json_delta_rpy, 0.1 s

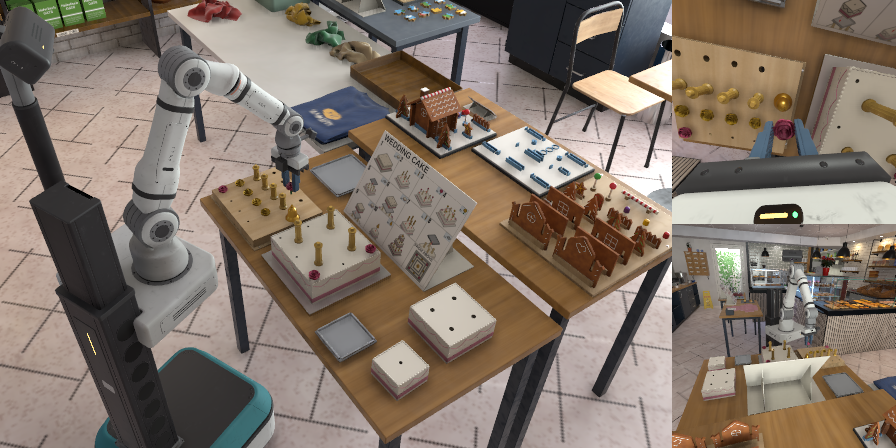R 479 -134 163, 1 0 -100, -14 -99 0, 29. Base. Camera -712 -1073 1330, 63 41 -66, 55 -84 1

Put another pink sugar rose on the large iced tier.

{"arm": {"position": {"x": 4.2, "y": -22.9, "z": 5.1}, "grip": 0.20}}
